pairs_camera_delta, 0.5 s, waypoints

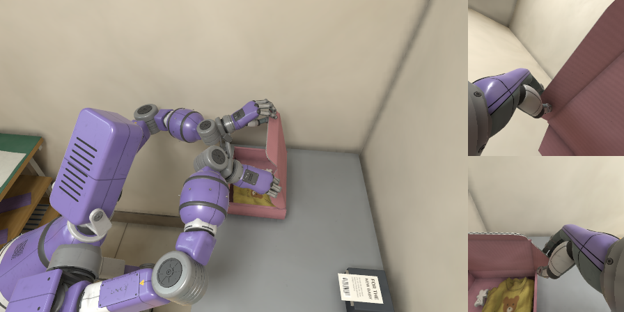R 97 80 960, 31 27 91, 89 26 -38, 32, tips 15 23 125, 21 70 126, 4 70 125, -13 71 122. L 132 -133 1072, 89 -2 46, -36 60 72, 0, tips 14 -38 124, 21 -50 124, 4 -54 125, -13 -59 122. Base. Camera 1002, 1 -67 -74

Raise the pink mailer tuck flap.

R: position x=+0 y=+0 z=+0 grip=-1 thumb thumb_x=+0 thumb_y=+0 thumb_z=+0 index index_x=+0 index_y=+0 index_z=+0 middle middle_x=+0 middle_y=-1 middle_z=+0 ring ring_x=+0 ring_y=+0 ring_z=+0 | L: position x=-5 y=+5 z=+5 rotation rx=-0.4 ry=+3.1 rz=-3.1 thumb thumb_x=+7 thumb_y=-29 thumb_z=-14 index index_x=-1 index_y=+16 index_z=-8 middle middle_x=+1 middle_y=+9 middle_z=-5 ring ring_x=+1 ring_y=+8 ring_z=-3 | base forward=+0 left=+0 turn_left=+0.0
